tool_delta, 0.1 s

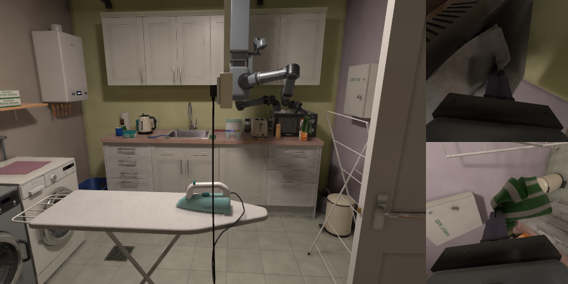R 782 242 2090, 87 48 8, -48 88 -4, 2. L 766 298 2842, 57 62 54, 45 -78 43, 3. Base. Camera 1497, 0 23 97, 100 0 0

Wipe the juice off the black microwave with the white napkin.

R500500500500500500501 L486509518501501500501 B500500500
